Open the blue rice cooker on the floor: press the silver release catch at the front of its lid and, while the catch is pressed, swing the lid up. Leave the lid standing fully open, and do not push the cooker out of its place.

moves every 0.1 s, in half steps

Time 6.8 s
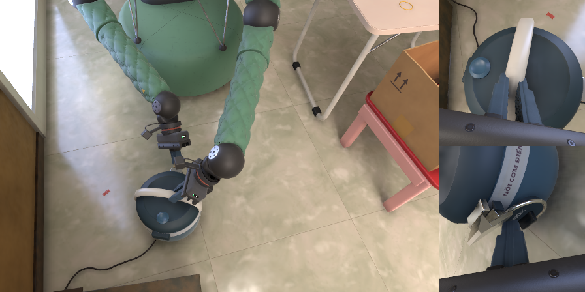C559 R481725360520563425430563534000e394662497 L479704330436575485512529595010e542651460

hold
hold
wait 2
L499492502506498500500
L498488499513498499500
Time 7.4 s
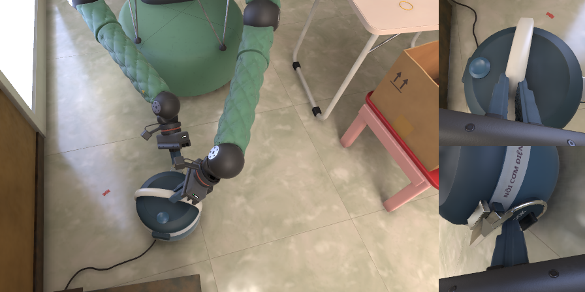C559 R481725360520563425430563534000e394662497 L479704330437576486512527595010e542650460

L497480495519498499500
L496474491523498498500
L495472486526500497500
R500496500 L496472484528500495500
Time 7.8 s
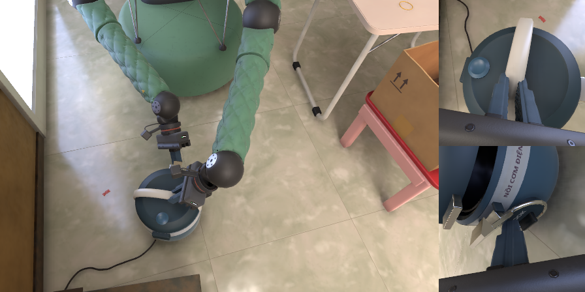C559 R481725360520563425430563534000e394662497 L479701328438579499513511599010e541645451

R501486511 L497472482530498496500
R503470526 L495474482526498495500
R506448533e494494529 L496478484520498495500
R504430530e491494526 L499484489515500498500
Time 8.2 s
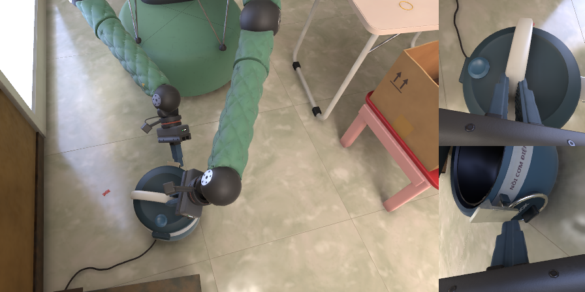C559 R481720364520563425430563534000e393661501 L478696325441579515512490599010e538637438

R501420513 L498490493
R498422485
R494444453 L498496499500498500500
R490472431 L500496500
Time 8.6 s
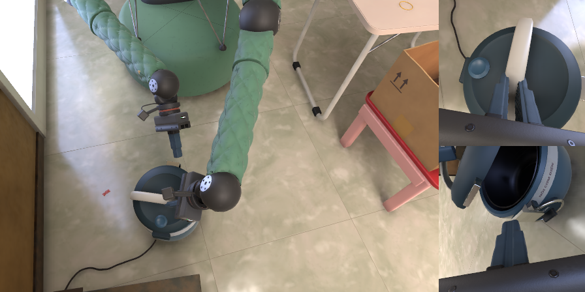C559 R481705361520563425430563534000e389661498 L478695324442579518512486598010e537635436

R489490433 L500496500
R490496445e504502454
R495498472e506502477
hold
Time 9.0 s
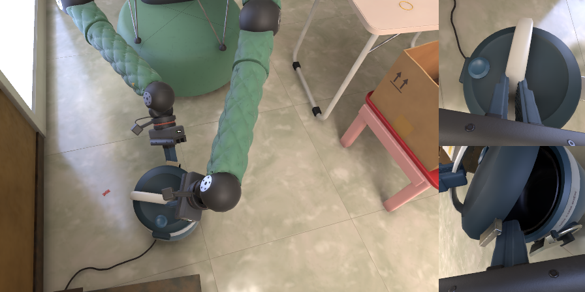C559 R479704350520563425430563534000e389661488 L478695324441579519512486598010e537635436

R500496500
R500496500
L498496499498498499540
R500494500
R502492501 L498496499498500501500
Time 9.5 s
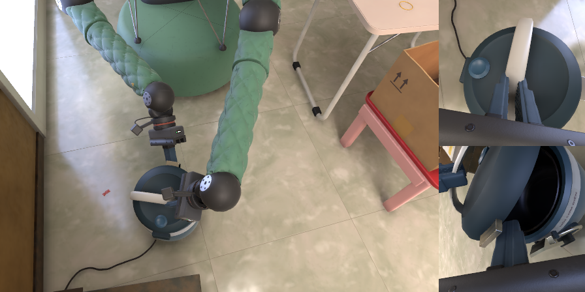C559 R479704350520563425430563534000e389661488 L478695324442579518512486598010e537635436

L498496499
L502494499498498499522
L516478496
R500494500 L531458494498500499508
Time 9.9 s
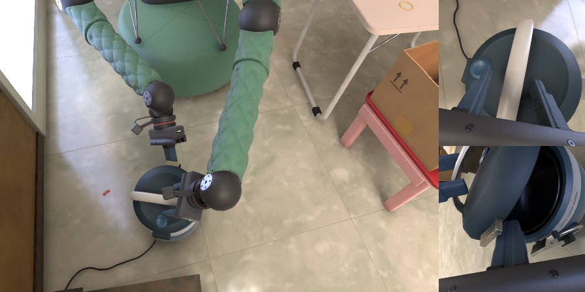C559 R479703350520563425430563534000e389661488 L478695323441579517512487599052e538635436

R499482496 L547444494496500501500
R499466489498500499500 L560442500491500504516
R498450479496500499500 L567454512480500505500e555526540
R495440472496500499500 L570466523472500505516
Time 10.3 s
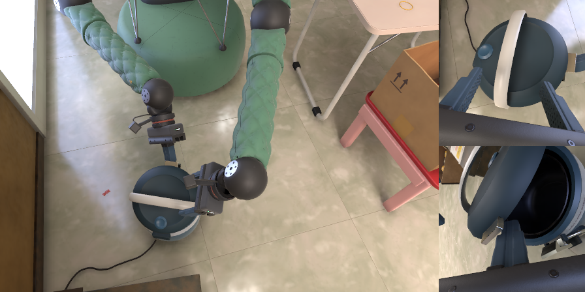C559 R479699348520562424430563534000e388661485 L489684323440579512511494599076e547639442

R494434461494500498500 L571476528470500504500
R491428450492500498500 L573476528469500506511
R489432441494500498500e500498448 L565478526472502505500
R490440437494500498500e504496447 L552482521476502504506
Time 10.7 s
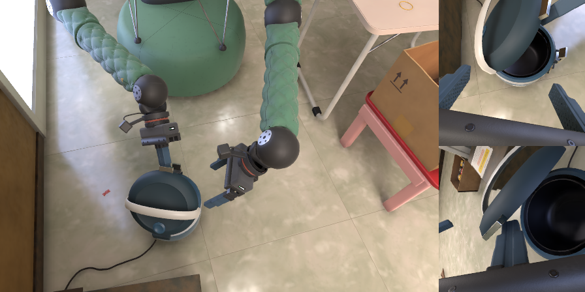C559 R477683337521559422431566531000e386660476 L506678329438578493512519597104e558647457

R489444428492500498500 L541484516482500503500
R487452426492500500500 L528488512489500503500
R487462426492500500500 L515494506493500502500
R489472426494500498500 L503496503
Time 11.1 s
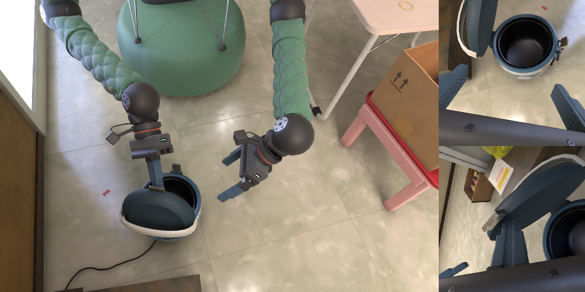C559 R474674320522554419432568527000e385658463 L513676331436575485511529595110e563649463

R490480431494500498500
R491486442494500498500e511494460
R493492457
R494494467496500499500
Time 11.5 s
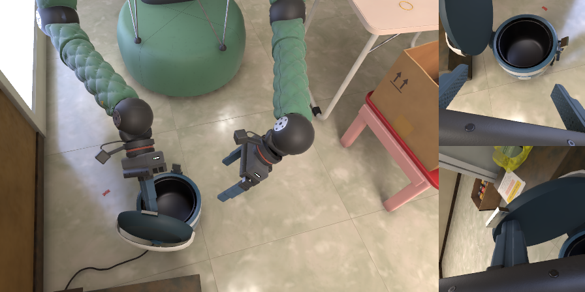C559 R473671307522551417433570525000e386656453 L513676331436575485511529595110e563649464

R495496480
R498496491
hold
hold
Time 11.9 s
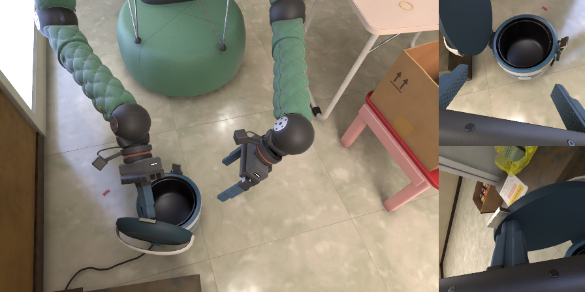C559 R472671304522550416433570524000e386656451 L513676331436575485511529595110e563649464

R494496521500500500510
R488492544500500500522
R483490570502500501500e477508554 L501496502
R479490585504502501537
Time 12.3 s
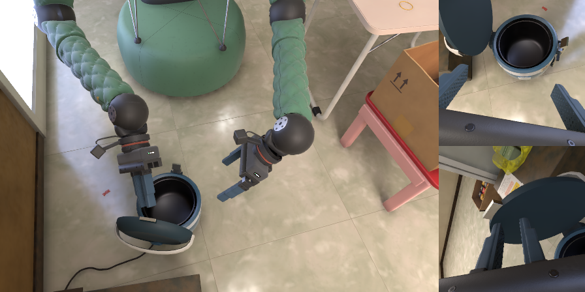C559 R469670313522551417433570525022e382656459 L513676331436575485511529595110e563650464

R476492593508502502500
R474492594512500503540
R475494593513500506535e460492553 L500498500
R477494591513500506532e467494553
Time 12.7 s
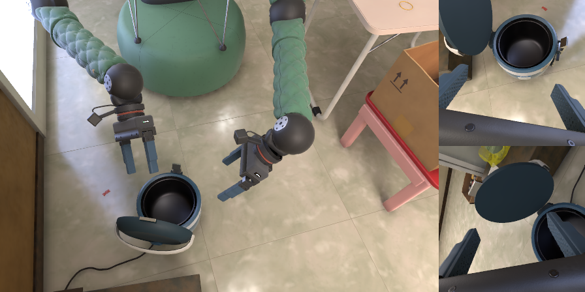C559 R464669334521558421431566530093e373656473 L513676331436575485511529595110e563650464

R482494574512500503500e472494540
R486494552510500503500e480494528
R493496527
hold
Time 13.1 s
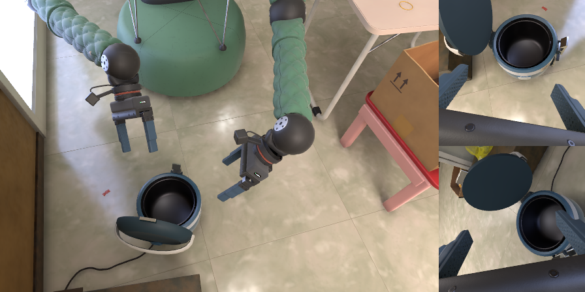C559 R461668346520563425430563534110e368654480 L513676331436575485511529595110e563649464

hold
hold
hold
hold
